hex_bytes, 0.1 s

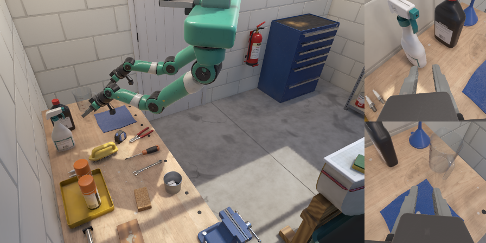R -463 797 1352, -69 71 15, 22 0 98, 24. L -511 798 1083, -73 67 16, 22 1 98, 24. Base. Camera 1038, 0 62 79, 100 0 0

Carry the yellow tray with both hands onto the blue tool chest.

800800800800800800B19800800800800800800B4380080380F
